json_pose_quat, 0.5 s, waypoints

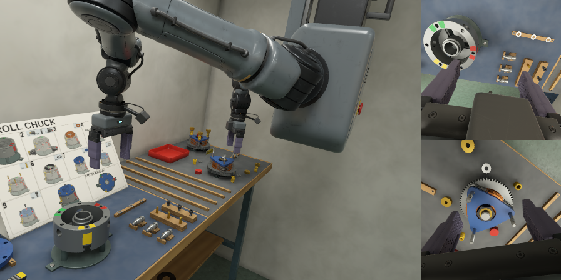R 363 -346 994, 0 0 -100, -68 74 0, 94. L 447 293 1074, 0 0 -100, 0 -100 0, 94. Base. Camera -107 831 1376, 43 -86 -28, -87 -48 14
{"right": {"position": [0.363, -0.346, 0.994], "rotation": [0.000, -0.362, 0.932, -0.001], "gripper": 0.094}, "left": {"position": [0.447, 0.293, 1.074], "rotation": [0.001, -1.000, 0.000, 0.000], "gripper": 0.094}, "base": [0.000, 0.000, 0.000]}

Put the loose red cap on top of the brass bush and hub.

{"right": {"position": [0.467, -0.271, 0.972], "rotation": [-0.002, -0.346, 0.938, 0.000]}, "left": {"rotation": [0.000, -1.000, 0.000, 0.000]}}
